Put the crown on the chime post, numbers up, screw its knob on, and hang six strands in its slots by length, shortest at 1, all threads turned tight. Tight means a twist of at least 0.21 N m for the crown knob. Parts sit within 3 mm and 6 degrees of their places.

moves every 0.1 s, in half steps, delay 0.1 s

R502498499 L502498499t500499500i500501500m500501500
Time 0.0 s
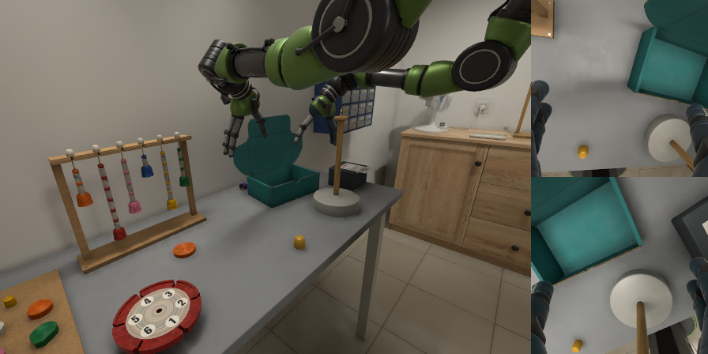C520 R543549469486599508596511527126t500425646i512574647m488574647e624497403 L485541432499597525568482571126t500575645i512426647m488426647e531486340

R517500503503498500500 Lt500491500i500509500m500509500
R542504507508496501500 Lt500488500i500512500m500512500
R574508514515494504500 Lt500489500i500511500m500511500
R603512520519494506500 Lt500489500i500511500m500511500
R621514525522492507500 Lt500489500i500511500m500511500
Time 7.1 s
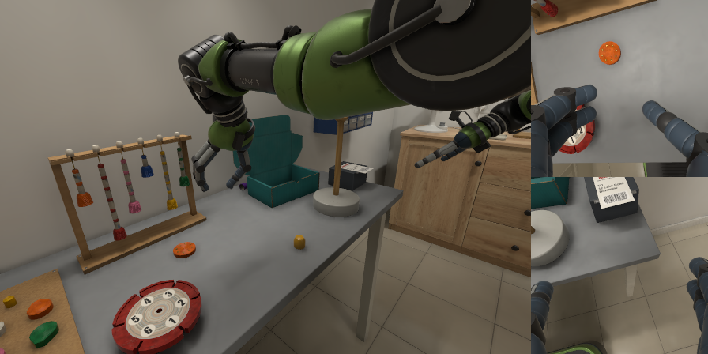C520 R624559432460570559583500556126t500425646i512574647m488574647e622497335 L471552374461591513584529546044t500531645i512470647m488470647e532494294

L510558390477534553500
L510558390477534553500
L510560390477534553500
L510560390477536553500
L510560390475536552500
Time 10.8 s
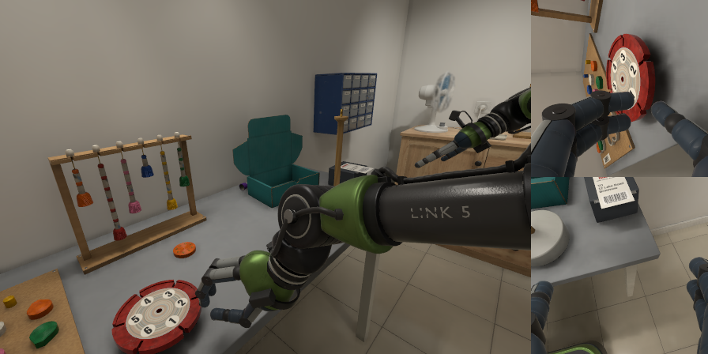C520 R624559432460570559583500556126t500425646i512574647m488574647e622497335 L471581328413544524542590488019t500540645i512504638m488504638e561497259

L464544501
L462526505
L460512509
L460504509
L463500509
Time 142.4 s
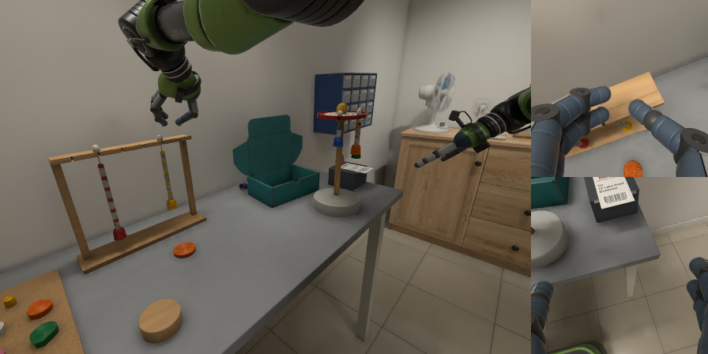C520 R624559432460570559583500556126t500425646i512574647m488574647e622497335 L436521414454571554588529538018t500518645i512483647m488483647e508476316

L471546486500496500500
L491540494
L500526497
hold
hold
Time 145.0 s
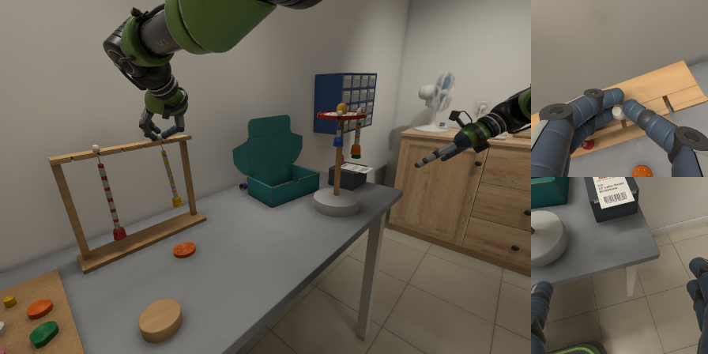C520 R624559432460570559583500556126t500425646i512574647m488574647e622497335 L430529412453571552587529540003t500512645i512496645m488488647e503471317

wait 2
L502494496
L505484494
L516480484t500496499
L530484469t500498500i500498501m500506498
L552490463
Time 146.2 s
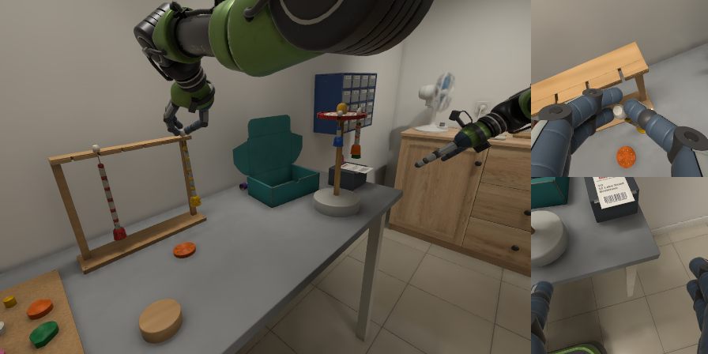C520 R624559432460570559583500556126t500425646i512574647m488574647e622497335 L449525409454570554588530537004t500512646i512494646m488488647e516484308

L625488569500512503500
L625488569500512503500
L626488568500512503500
L625486569500512503500
L625486569498512501500
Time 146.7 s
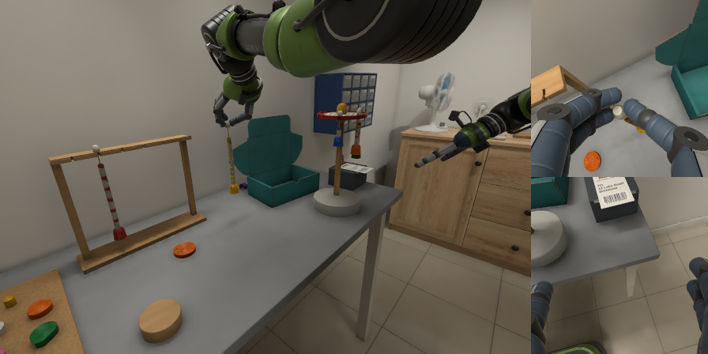C520 R624559432460570559583500556126t500425646i512574647m488574647e622497335 L476523424457570557590532529005t500512646i512493645m488488647e526486312

L625488569498514501500
L625488569498514501500
L625488566500512503500
L625486566500512503500
L625488566500512503500
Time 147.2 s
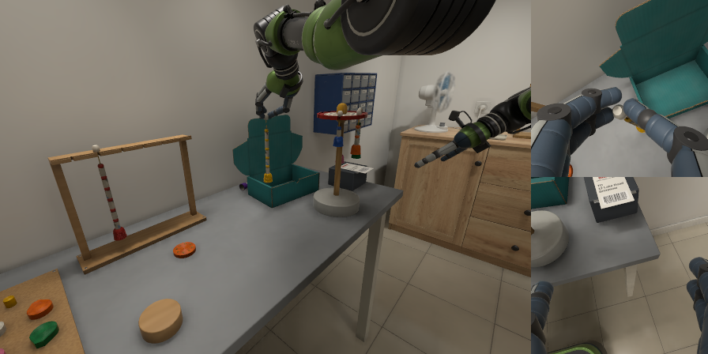C520 R624559432460571559583500556126t500425646i512574647m488574647e622497335 L503521439461570559592534521005t500512646i512493645m488488647e534483320

L625486569500512503500
L625488569498512501500
L619486565498512501500
L613488560498512501500
L592488547500510503500
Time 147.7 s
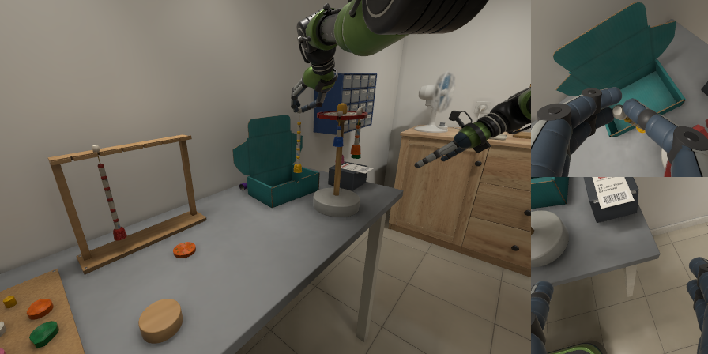C520 R624559432460570559583500556126t500425646i512574647m488574647e622497335 L529519455465570562593536512005t500512646i512493645m488488647e542477331

L568490533501508502500
L540494518
L519496506
hold
hold
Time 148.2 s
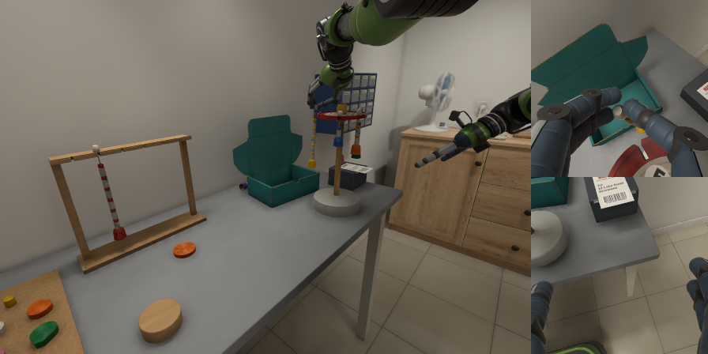C520 R624559432460570559583500556126t500425646i512574647m488574647e622497335 L541518461467570563593537508005t500512646i512493645m488488647e547471337

L500498497
hold
hold
hold
hold
L511496480
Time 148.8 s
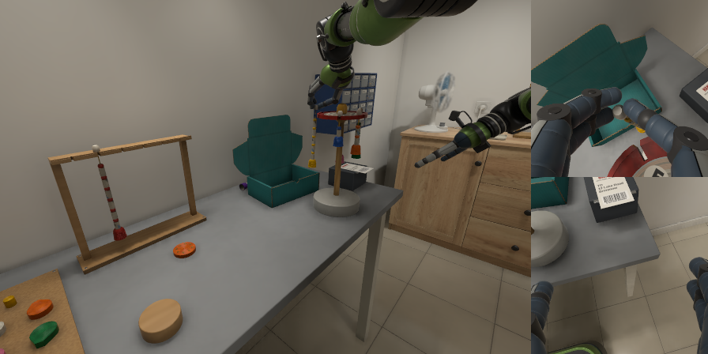C520 R624559432460570559583500556126t500425646i512574647m488574647e622497335 L541518461467570563593536508005t500512646i512493645m488488647e548471338

L520494466
L526494457
L526496460
L525498465
L521500471
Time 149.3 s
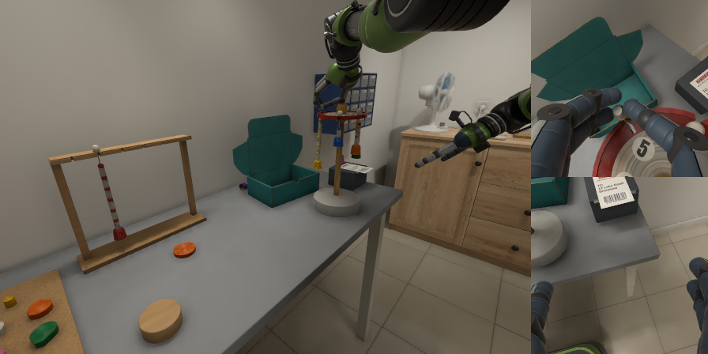C520 R624559432460570559583500556126t500425646i512574647m488574647e622497335 L545517455467570563593536508005t500512646i512493645m488488647e549476332

L514508478
L510512486
L504510492
hold
hold
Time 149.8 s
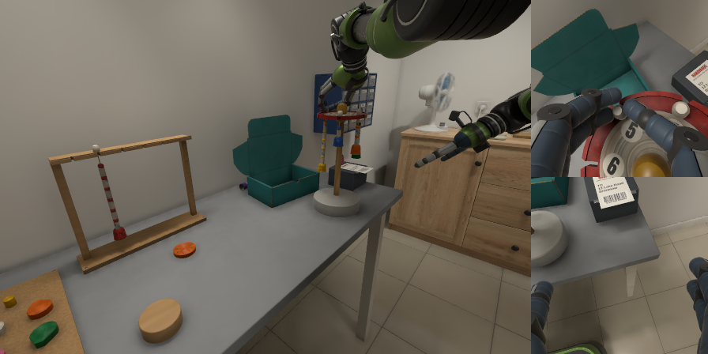C520 R624559432460570559583500556126t500425646i512574647m488574647e622497335 L548519452467570563593537508005t500512646i512493645m488488647e550479328

hold
L500498497
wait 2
Lt500498499m500502499
Lt500501500m500501500
Lt500502500i500498500m500499500
Lt500503500i500497500m500497500
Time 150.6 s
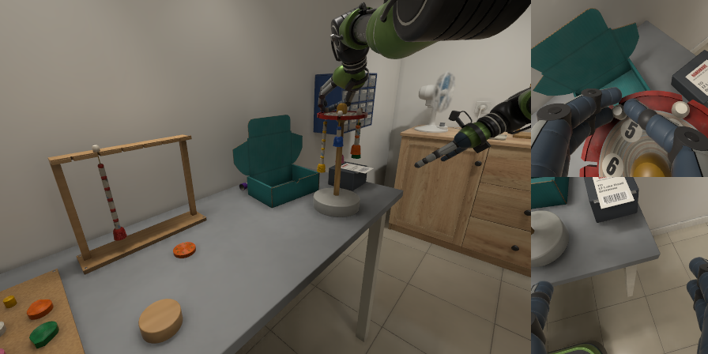C520 R624559432460570559583500556126t500425646i512574647m488574647e622497335 L548519452467570563593536508006t500513646i512493645m488487647e550479328

Lt500504500i500495500m500496500
Lt500505500i500493501m500495500
Li500493501m500497500
Lt500504500m500499499
hold
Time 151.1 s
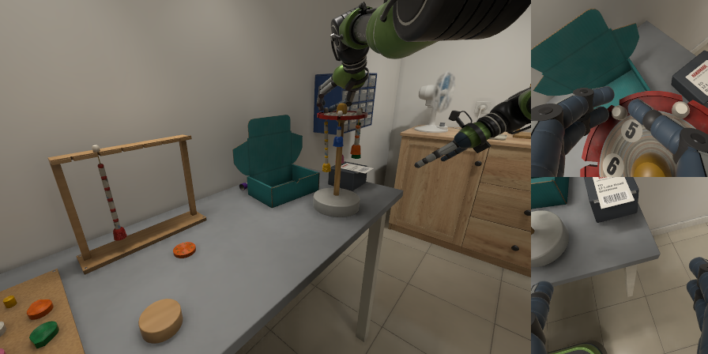C520 R624559432460570559583500556126t500425646i512574647m488574647e622497335 L548519452467570563593536508017t500517645i512485646m488483647e550479328

Lt500503500
Li500499500
Lt500503501
L500486497
L500464497
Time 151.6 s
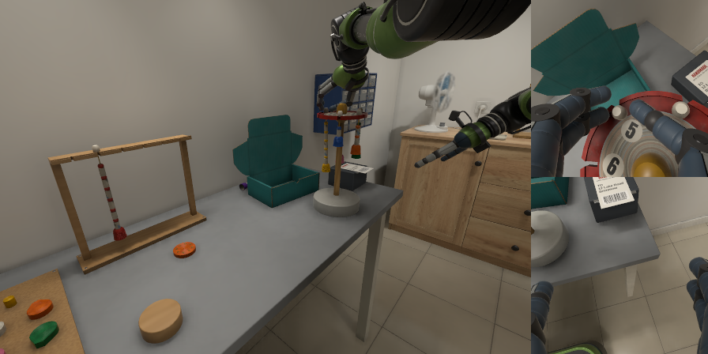C520 R624559432460570559583500556126t500425646i512574647m488574647e622497335 L548519452467570563593536508019t500519645i512483646m488483646e550479328

L490444493t500501501
L472438485500498500500t500498500
L445452470500494500500
L413476456502490499500
L390496445500488497500
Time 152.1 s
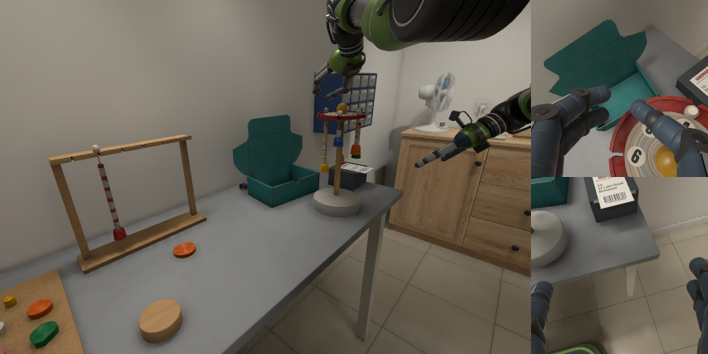C520 R624559432460570559583500556126t500425646i512574647m488574647e622497335 L542509449466570563593536510019t500519646i512483646m488483646e549480328

L378508442500486497500t500499500
L375510441502486499500
L375510441502486499500
L377510440502486499500
L377508440502486499500
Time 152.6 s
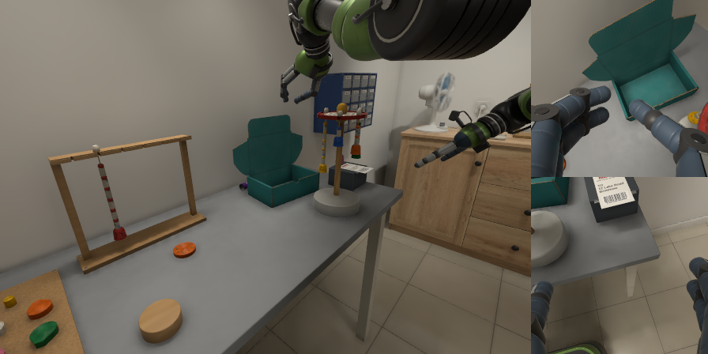C520 R624559432460570559583500556126t500425646i512574647m488574647e622497335 L516511437461570560592534519018t500518646i512483646m488483646e541485319

L377510440502486499500
L377510440500486500500
L377512440502486499500
L377510440502486499500
L374510440502486499500
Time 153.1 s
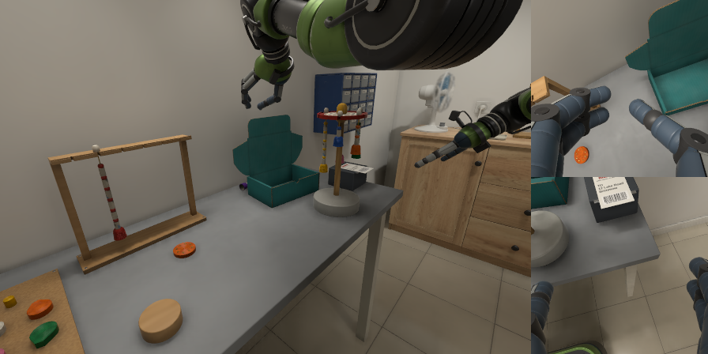C520 R624559432460570559583500556126t500425646i512574647m488574647e622497335 L489513425456570556590533529018t500518646i512483646m488483646e533487313

L375510441502486499500
L375510441502486499500
L377510440502486499500
L377508440500486500500
L377510440502486499500
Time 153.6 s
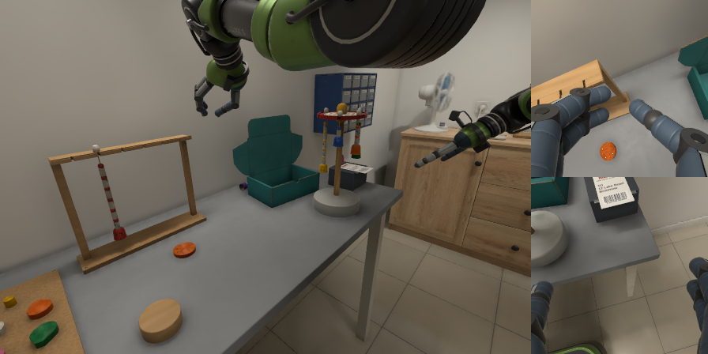C520 R624559432460570559583500556126t500425646i512574647m488574647e622497335 L462516413452570552587532538018t500518646i512483646m488483646e525487309

L377510440502486499500
L377510440502486499500
L378510442502486499500
L378510442502486499500
L377510440502486499500
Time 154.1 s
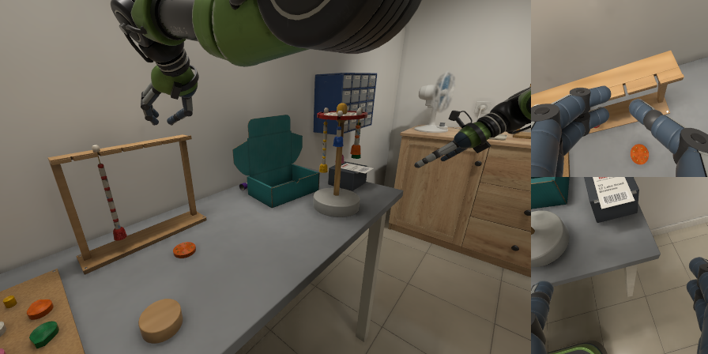C520 R624559432460570559583500556126t500425646i512574647m488574647e622497335 L435518401448570548583530547018t500518646i512483646m488483646e514483307

L377508440502486499500
L381510442500486500500
L389512447500488500500
L413522456500490500500
L445536470
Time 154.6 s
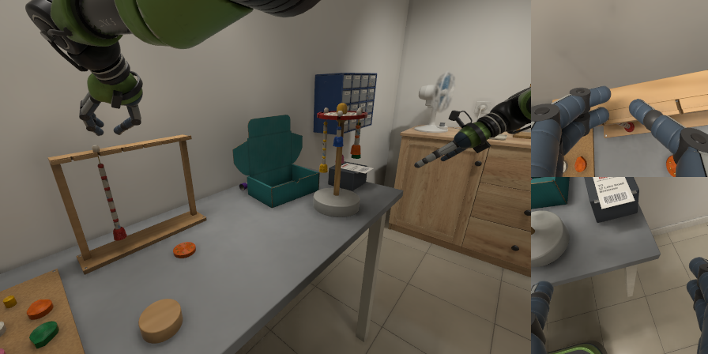C520 R624559432460570559583500556126t500425646i512574647m488574647e622497335 L409521390444570544579529555018t500518646i512483646m488483646e500475307

L477544485500496500500
L495538493
L502522499
L502510499
hold
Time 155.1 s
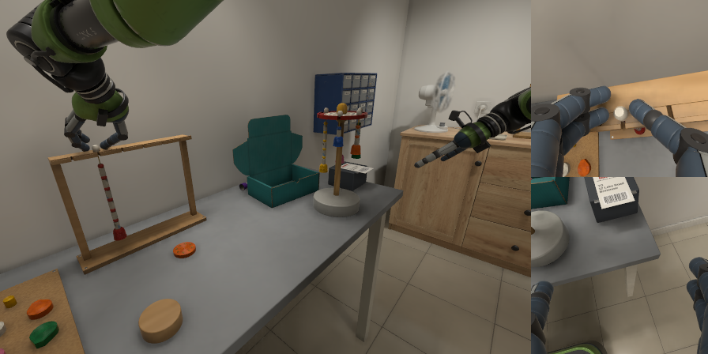C520 R624559432460570559583500556126t500425646i512574647m488574647e622497335 L404528387443570542577529556018t500518646i512483646m488483646e494471307

hold
Lt500501500
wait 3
L503502498t500496500i500505500m500505500
L505502497
Lt500496500
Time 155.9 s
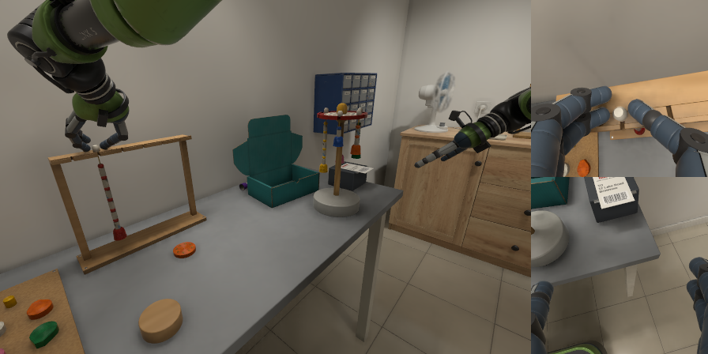C520 R624559432460570559583500556126t500425646i512574647m488574647e622497335 L404529387443570542577529557014t500516645i512485647m488485647e494470307

Lt500496500i500505500m500505500
Lt500501500i500505500m500501500
Li500505500
Li500505500m500500499
L502498499t500499500i500501500m500502499
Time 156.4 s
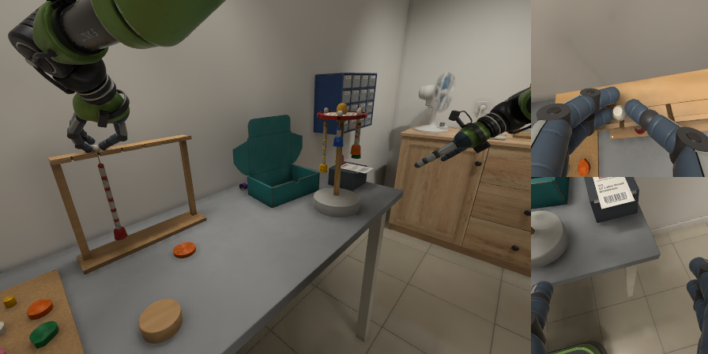C520 R624559432460570559583500556126t500425646i512574647m488574647e622497335 L404529387443570542577529556007t500514645i512492647m488487647e494471307

L503488498t500496499i500502499m500505499
L507480493t500494498i500503498m500506498
L521478481t500496498i500502498
L536484467t500498500i500499500m500504499
L558492461500502500500t500499500
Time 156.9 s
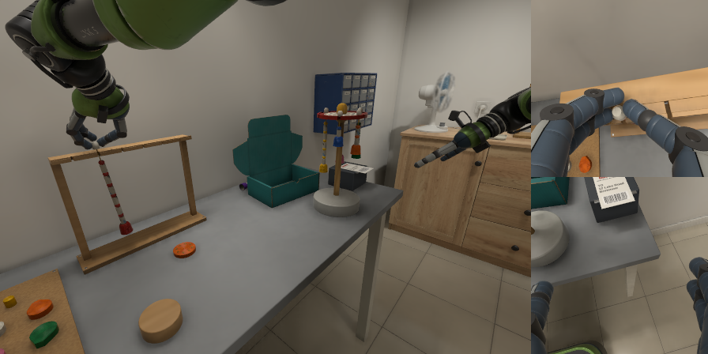C520 R624559432460570559583500556126t500425646i512574647m488574647e622497335 L406527385443571542577529556003t500512644i512496645m488488647e496473306

L577494467500506500500i500499501
L598494497500512500500t500497499m500505498
L613492528500518503500i500501500
L619490551500520503500t500496498i500502499m500506498
L622490558498522501500i500501499m500505498
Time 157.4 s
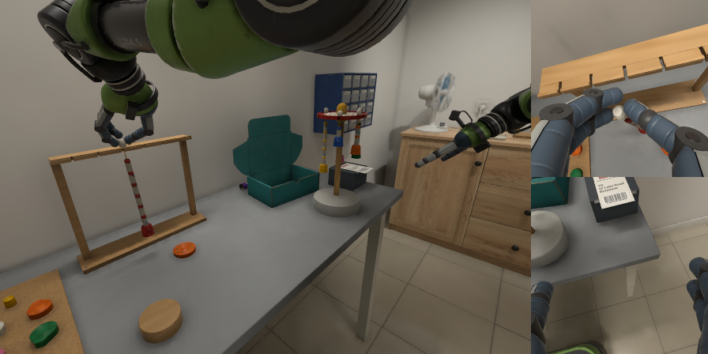C520 R624559432460570559583500556126t500425646i512574647m488574647e622497335 L425525384446570546581530550004t500512645i512495646m488488647e510484299

L620490559498522501500t500497499m500504499
L622490558498524501500t500499500i500499501
L622490558500524503500
L622490558500524503500
L620490559500522503500
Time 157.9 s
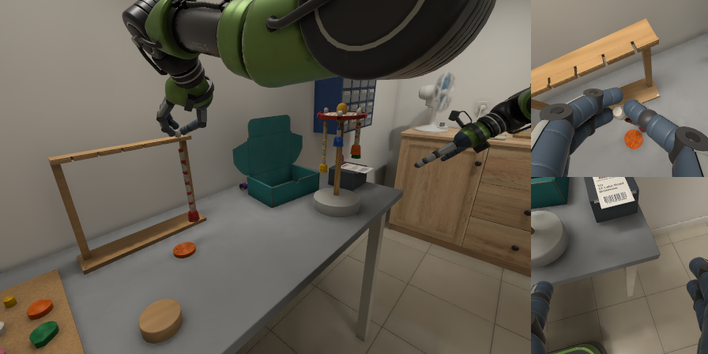C520 R624559432460570559583500556126t500425646i512574647m488574647e622497335 L451523397453570554588532536005t500513645i512494646m488488647e521489300

L620490559498522501500
L620490559498522501500
L622490558498524501500
L622490558500524503500
L622488558501524502500
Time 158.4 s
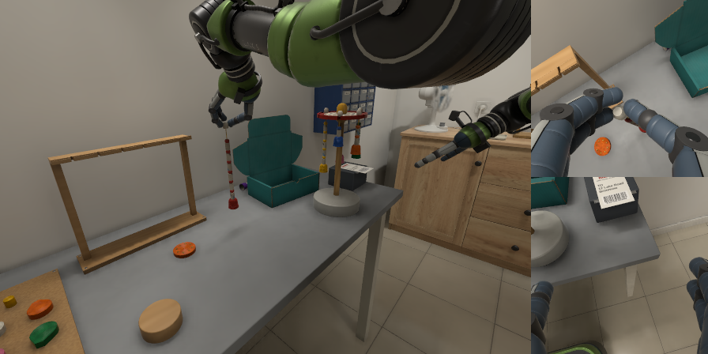C520 R624559432460570559583500556126t500425646i512574647m488574647e622497335 L477522410461570560592534521005t500513645i512494646m488488647e529491302

L620488559501524502500
L620488559498522501500
L620490559498522501500
L622490558498522501500
L621490557498524501500
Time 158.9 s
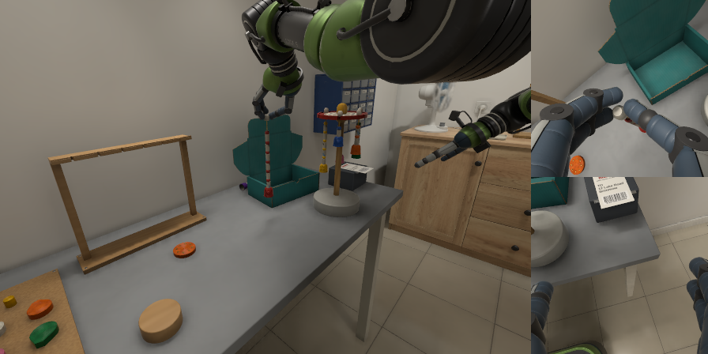C520 R624559432460570559583500556126t500425646i512574647m488574647e622497335 L503520423470570565593535505005t500513645i512494646m488488647e535490307

L618488556498524501500
L611490553500522500500
L600490547501520502500
L576492535501514502500
L549494521500510500500
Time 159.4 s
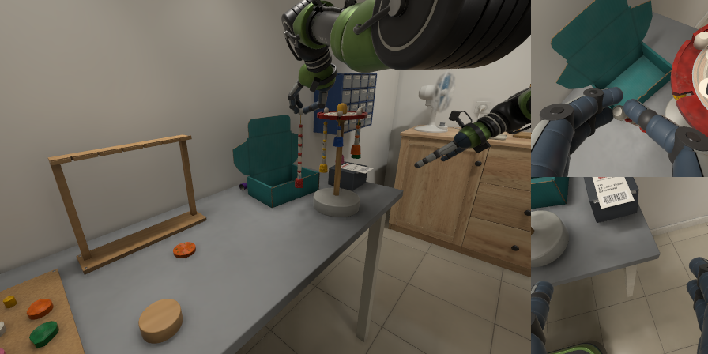C520 R624559432460570559583500556126t500425646i512574647m488574647e622497335 L527518435480570568593536490005t500513645i512494646m488488647e540487315

L526496509
hold
hold
hold
hold
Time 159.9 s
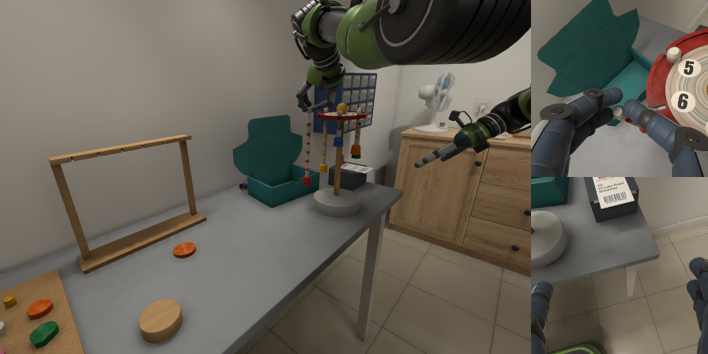C520 R624559432460570559583500556126t500425646i512574647m488574647e622497335 L532518437482570569592536487005t500513645i512494646m488488647e542486317

hold
hold
L518496497
L535494497
L543494499
